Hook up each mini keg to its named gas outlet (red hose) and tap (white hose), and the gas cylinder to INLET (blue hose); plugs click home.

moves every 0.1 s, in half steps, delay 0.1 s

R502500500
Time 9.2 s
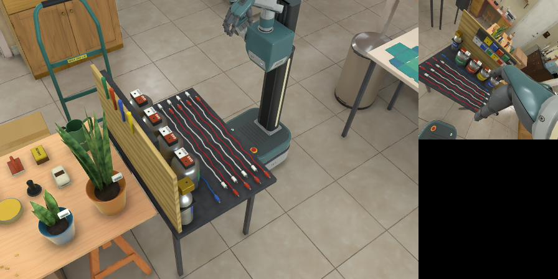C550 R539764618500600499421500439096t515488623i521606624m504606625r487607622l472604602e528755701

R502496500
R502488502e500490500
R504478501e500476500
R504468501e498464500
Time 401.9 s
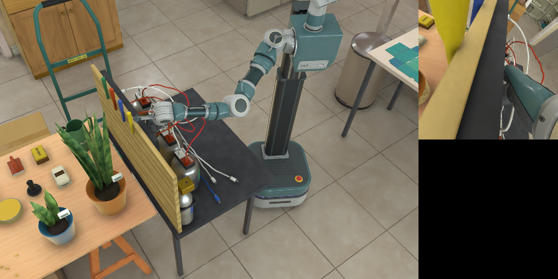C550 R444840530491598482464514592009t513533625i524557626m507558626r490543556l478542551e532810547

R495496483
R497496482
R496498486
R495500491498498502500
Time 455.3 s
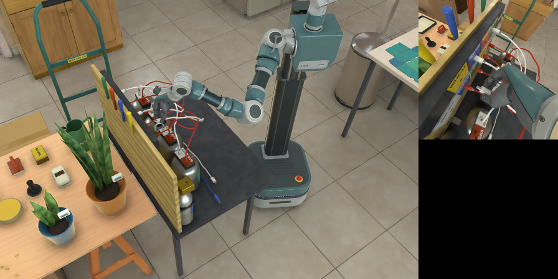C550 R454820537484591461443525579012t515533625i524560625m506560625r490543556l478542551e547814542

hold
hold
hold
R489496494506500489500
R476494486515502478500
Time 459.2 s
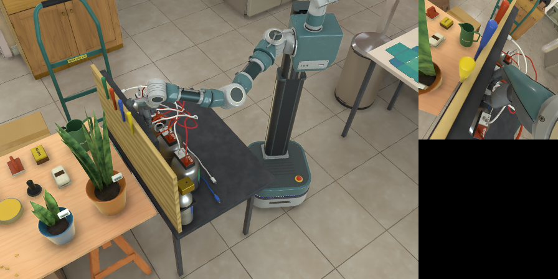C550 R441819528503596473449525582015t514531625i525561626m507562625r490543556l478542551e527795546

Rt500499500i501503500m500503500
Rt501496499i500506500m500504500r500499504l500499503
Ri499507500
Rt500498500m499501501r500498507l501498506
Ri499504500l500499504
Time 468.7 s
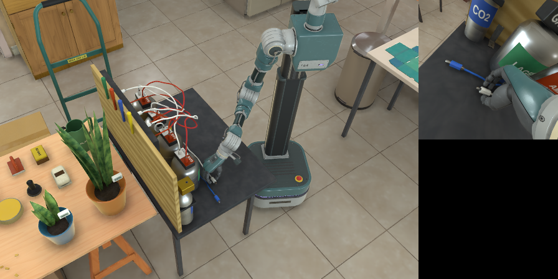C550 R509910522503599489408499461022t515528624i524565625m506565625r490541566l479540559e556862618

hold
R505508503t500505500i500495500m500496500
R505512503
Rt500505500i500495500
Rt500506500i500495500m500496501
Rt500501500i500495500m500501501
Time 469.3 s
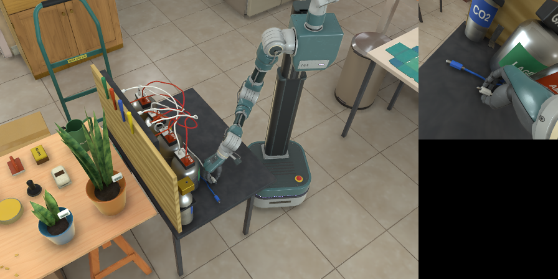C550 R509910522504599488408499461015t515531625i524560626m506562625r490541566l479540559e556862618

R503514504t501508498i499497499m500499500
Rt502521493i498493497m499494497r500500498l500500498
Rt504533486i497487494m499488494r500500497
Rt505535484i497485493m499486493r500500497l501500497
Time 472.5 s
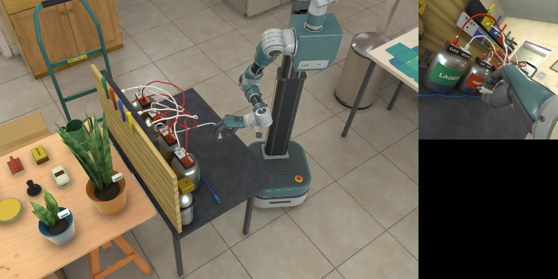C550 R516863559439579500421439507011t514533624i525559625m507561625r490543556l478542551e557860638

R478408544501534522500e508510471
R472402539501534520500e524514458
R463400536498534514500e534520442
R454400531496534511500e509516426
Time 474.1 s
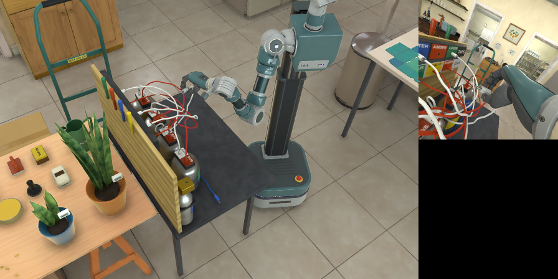C550 R479813575449583522442448563011t515533624i525559625m506561624r490543556l478542551e556854578

hold
hold
R484494513492502499500e499490478
R463488524483504496500e495476456
R454486529481506495500e481470454
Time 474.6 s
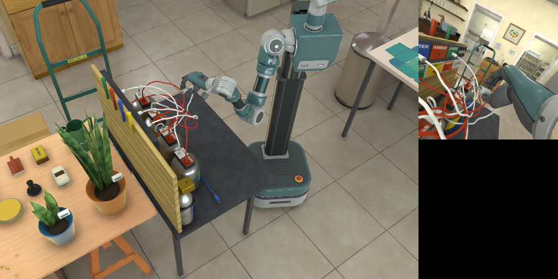C550 R477813576449584519443451565011t515533624i525559625m506561624r490543556l478542551e556852574

R454486529481506497500
R456488529479506497500t503518494i497491497m500492497
R456488527479506497500t502515495i498492497m500494497
R453490523481506497500
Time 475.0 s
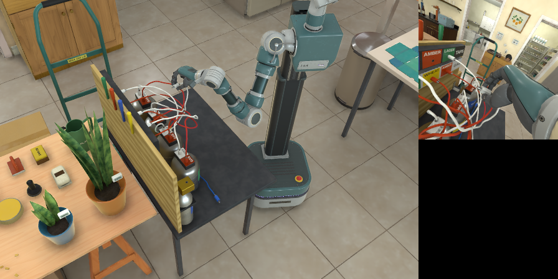C550 R467811581453588508444463574012t515533624i524559625m507561625r490543556l478542551e548846568

R452494517481506497500
R451496513481504497500
R449496512481504497500e458468490
R449498510481506497500e456466492
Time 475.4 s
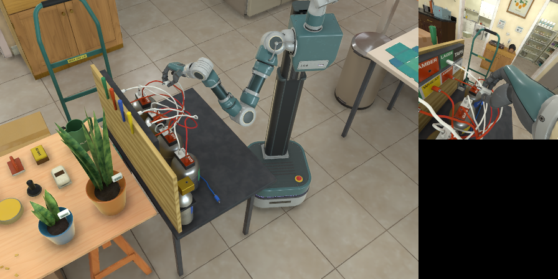C550 R456810583456590498446475580012t515533624i524559625m507561624r490543556l478542551e540839564

R453500509483506496500
R473500506490504498500
R492498503
R502496502
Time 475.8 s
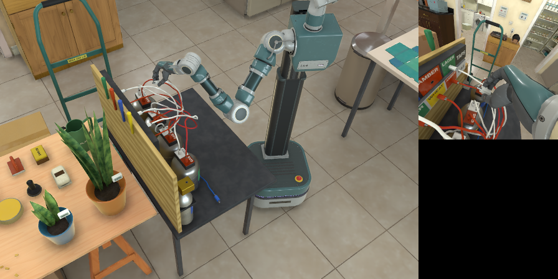C550 R448811584458590490448485584012t515533624i524559625m507561624r490543556l478542551e535834563

hold
hold
hold
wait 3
R484506490491498491500
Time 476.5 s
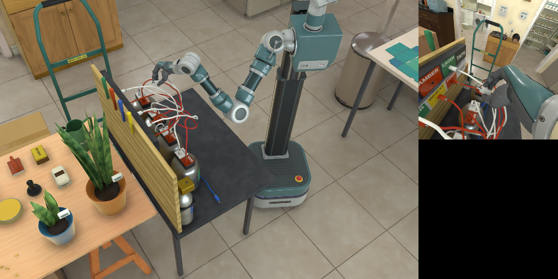C550 R448810584458590491448485584012t515533624i524559625m507561624r490543556l478542551e535834563

R466514477481496485500
R455520470477496481500
R457522472479496481500t502517494i498491497m499492497
R460524474479496481500t502519494i498490497
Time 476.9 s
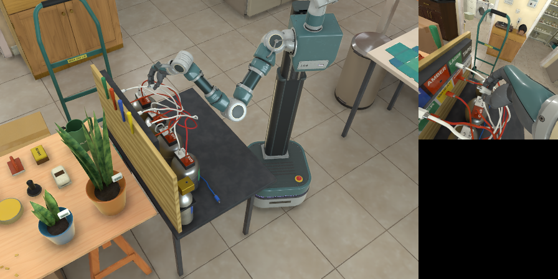C550 R441814578468592478446501584012t515533624i524559625m507561624r490543556l478542551e530825559

R462524473479496481500t502521492i498489496m499490496
R462528473479496481500
R464528477481496485500
R480518487487498492500t502518494i498490496m500492496
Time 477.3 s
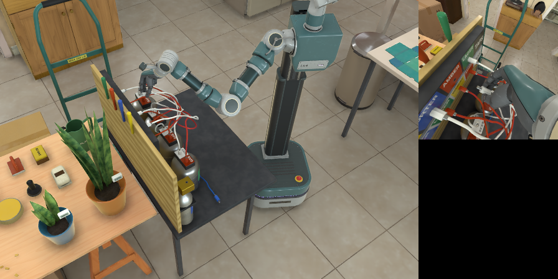C550 R433820571482592464445521581011t515533624i524559625m506560624r490543556l478542551e523817558

R495504495t502516495i498491497m500493497
R502496502500500500500t501515495i498492497
Rm499494497
R503498504
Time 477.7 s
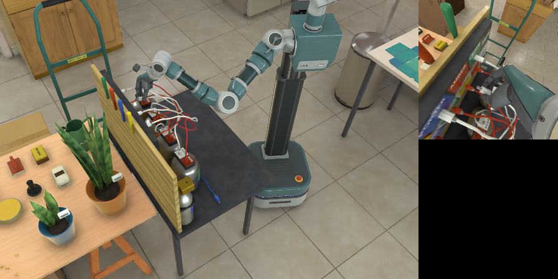C550 R431821570485591460445525579012t515533624i524559625m507560624r490543556l478542551e523815558

hold
hold
hold
hold
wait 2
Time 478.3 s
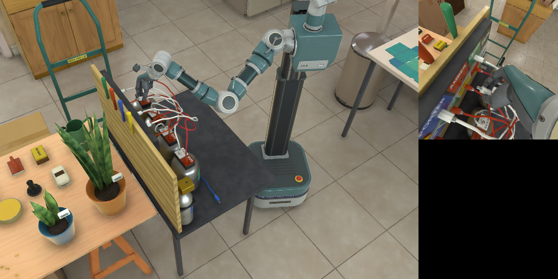C550 R431821570485591461445525580012t515533624i524559625m506561624r490543556l478542551e523816558

R491496497506500489500
R482494491513500480500
R476492489516502475500t502516495m500493497
R478494489514502476500t502518494i498490497m500492497
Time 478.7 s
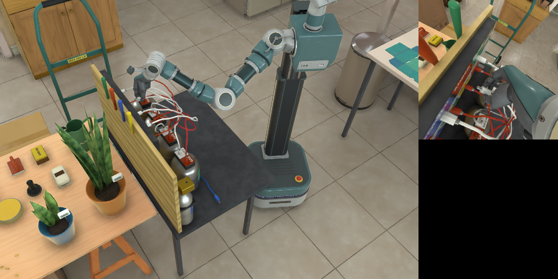C550 R428821568495595468448525582012t514533624i524559625m506561624r490543556l478542551e517809560

R478494489513502478500t502520493i498489496m499491496
R480494489511500482500t502521493
R480494489508500489500
R484496490503500493500t503521493
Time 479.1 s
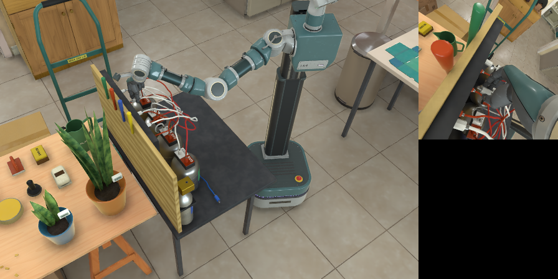C550 R424820565508597476452525584011t514533624i524559625m506561624r490543556l478542551e509799565

R491498495
Rt502518494i498490497m500492497
Rt502514495i499492497m500493497
hold
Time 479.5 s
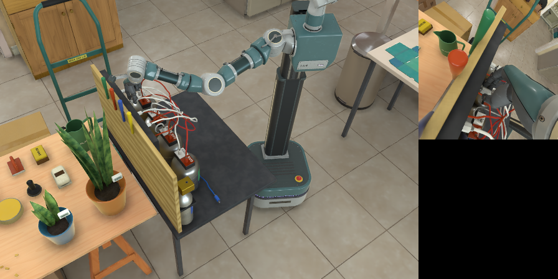C550 R422820564509597476452525584012t514533624i524559625m506561625r490543556l478542551e508797566

hold
hold
hold
R505498503
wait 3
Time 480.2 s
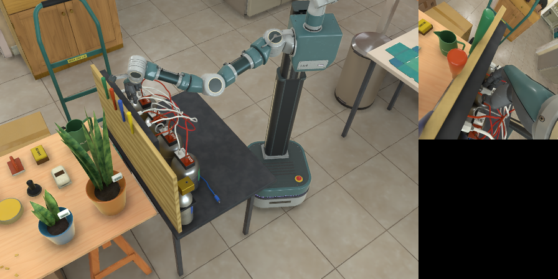C550 R422820564509597476452526584012t514533624i524558625m506561625r490543556l478542551e508797566

R498498500
R491500497
R489498496
R493496497
R498496500t503517496
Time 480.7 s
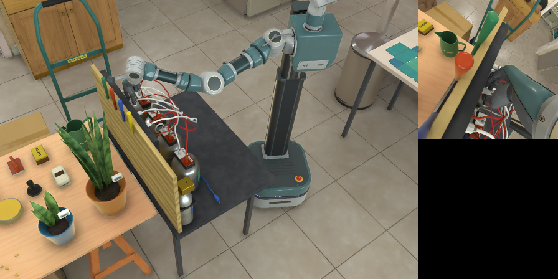C550 R420820563510597476452526584012t513532624i524558625m506561625r490543556l478542551e507795567

R500496502t504519494i498492497m500492496
Rt505521493i498491497m500491496
Rt505522492i498490496m500490495
R500498500t506525490i498488495m499488494
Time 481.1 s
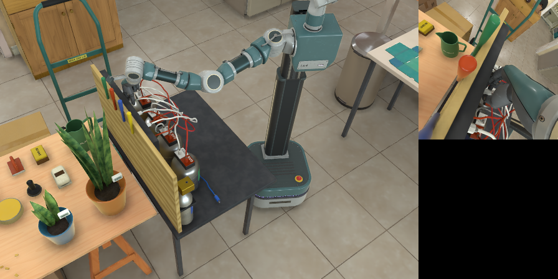C550 R420820563509597476452526584011t513533624i524558625m506561624r490543556l478542551e506794567

R497496494t507533485i497484493m499485492
R496494486t507534484m499484492
R496494484i497483493
R498494486t508533485
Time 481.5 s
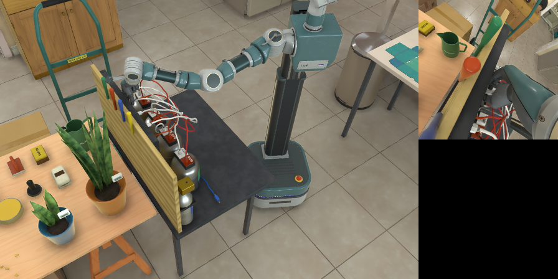C550 R419820561510597476452525584010t512534624i524559625m507560624r490543556l478542551e505791568

R499498492500500500500i496481492
R499500494
R498500502
R500498510
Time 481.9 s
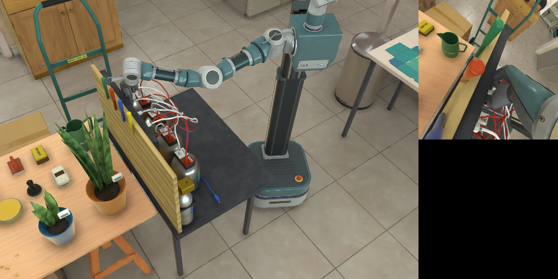C550 R419819561510597476453525585010t513534624i524559625m507560624r490543556l478542551e505790568

hold
R501498506
hold
hold
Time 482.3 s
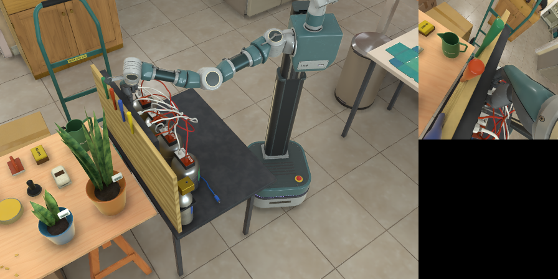C550 R419820561510597476453525584010t513534624i524558625m507560624r490543556l478542551e505791568

Rt509533484
Rt505518494i498491497m499492497
Rt500501500i500501500m500499500
Rt500499500m500501500
R503498504t500499500i500502500m500502500
Rt501500499i500503500m500503500
Rt501499499i500504500m500503500
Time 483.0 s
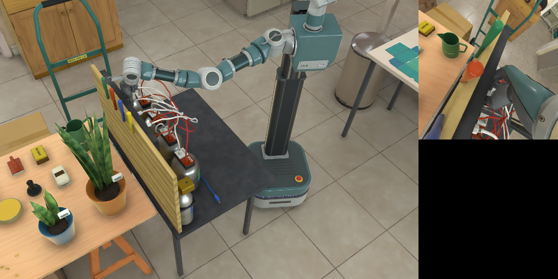C550 R418819561510597476453525584016t512530625i524560625m507562624r490543556l478542551e505791568

Rt502497499i500506500m500503500r500498503l500499503
Ri500506500r500499503
Rt502499500r500498506l501498506
Rm500500501r500499504l500499503
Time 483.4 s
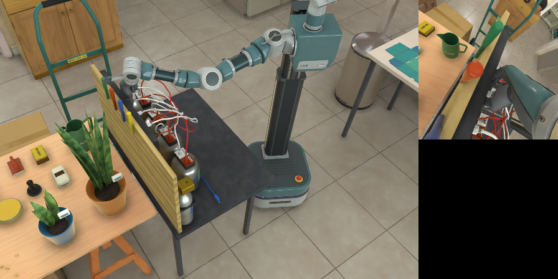C550 R418819561510597476453525584023t514527624i523566625m507565624r490542559l478541553e505791568

R507498503t501501501r500500504l500500503
R507496503r500500502l500500502
R509488509i500499500m499500500r500500502
R519474519r500500502
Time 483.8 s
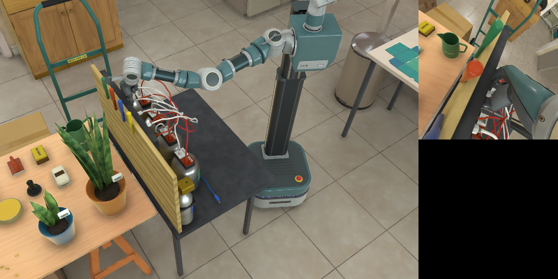C550 R419819561510597476452525584023t515528625i524567625m507565625r490541564l478540558e505792568

R538468535i500498500r500500502l501500501
R560472546500500502500e530538469
R575478555r500499501e547530448
R586484560l500499501e555514439
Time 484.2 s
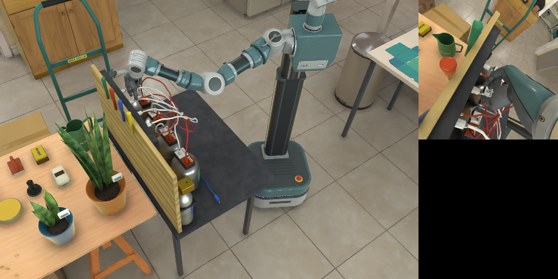C550 R427814569509597476452525584022t515528625i524565625m506565625r490541566l479540559e512798561

R572490550e543502453
R538496527e519498479
hold
hold
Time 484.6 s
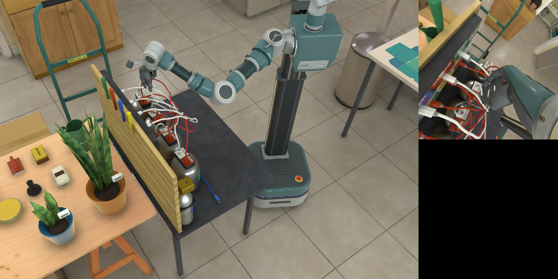C550 R439812576509597476452525584022t515528625i524565625m506565625r490540566l478539560e518799554

hold
hold
R505496503
R505496503
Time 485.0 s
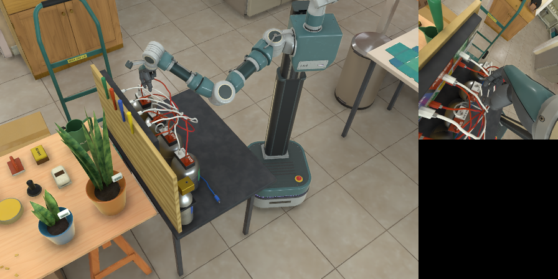C550 R438812576509597477452525584022t515528625i524565625m506565625r490540566l478539560e518799554

hold
R502498502
hold
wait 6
R471502482498504500500t500502500i500499500m500499500e488468504
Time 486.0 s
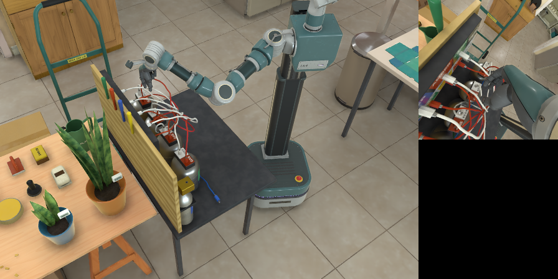C550 R438812576509597477452525584022t515528625i524565625m506565625r490540566l478539560e518799554

R440506463498506502500t500505499m500498500r500500499e472448514
R428512454498508502500t500501500i500499500m500499500r500500499e466450527
R437514459501506504500r500501500
R457518470501504504500r500500501
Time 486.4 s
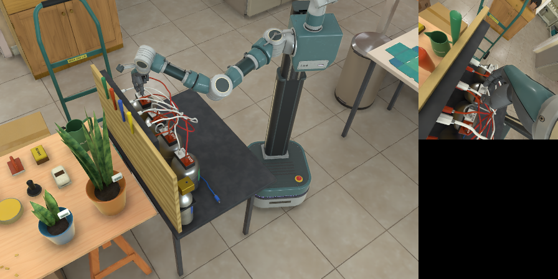C550 R428814570508597476455525586018t515531624i523564625m506563625r490540566l478539560e514791557

R475522480498504502500
R490524487
R499520492
R504512497
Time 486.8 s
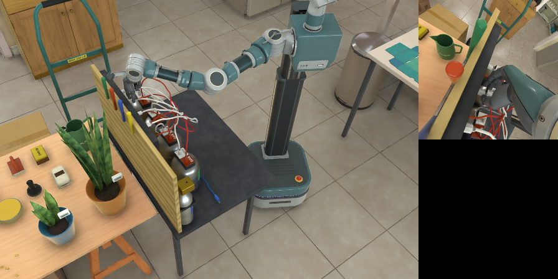C550 R421819564506597475457525587020t515529625i523564625m506564625r490540567l478539560e510789561

hold
Rt500502499
hold
hold
hold
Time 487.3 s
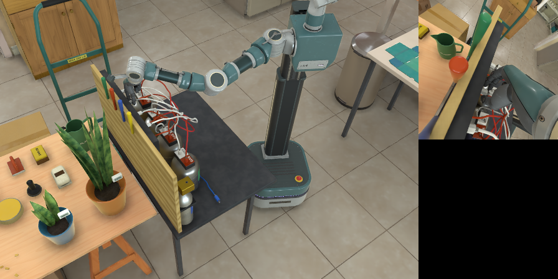C550 R421820563506597475457525587020t515529624i523564625m506564625r490540567l478539560e511789560

hold
R501500506t500502500
hold
Rt500503500
hold
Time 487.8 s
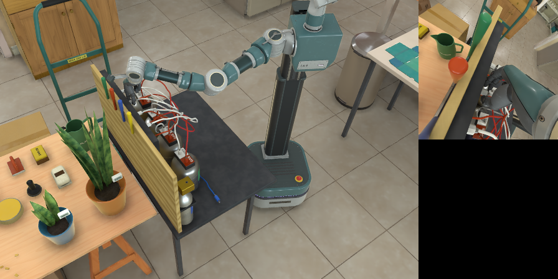C550 R421820563506597475457525587020t515528625i523564625m506564625r490540567l478539560e510789561

hold
R503498504t501502499i500496500m500495500
hold
Ri500496500m500495500
Rt500501500i500496500m500495500
Ri500496500m500495500
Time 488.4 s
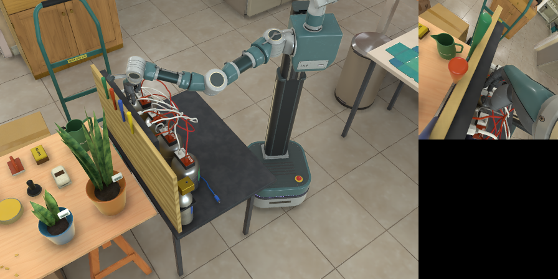C550 R421820564506597475457525587016t515528624i524559625m506557625r490540567l478539560e510789561

Ri500495500m500495500
Ri500495500m500495500
R504498501i500495500m500499500
Rt501509498i499498499m500497498r500500499
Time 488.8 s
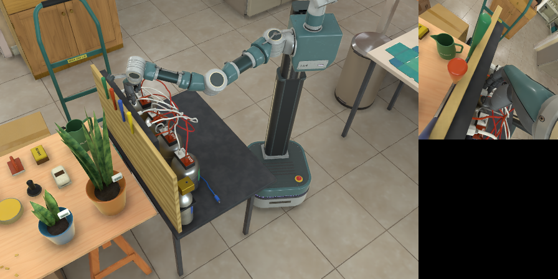C550 R421820564506597475457525587012t514527625i524555626m506553626r490540567l478539560e510789561

R504498501t502521494i498493496m500492495r500500497l501501498
Rt504531489i497488494m499487493
Rt504532488i497486494m499486492r500500497l501501497
Rt504532487i497485494m498485492r500500497
